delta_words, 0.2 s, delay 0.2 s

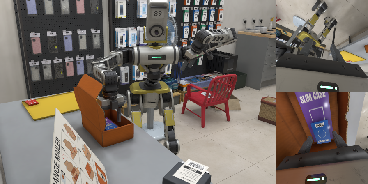R -120 528 1052, 0 100 0, 84 0 54, 68. L 278 353 1390, -27 87 41, -71 11 -69, 60. Base. Camera 602, 0 34 94, 100 -1 0

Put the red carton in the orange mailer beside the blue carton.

R left 45 up 38 away 73 L right 0 B500500500
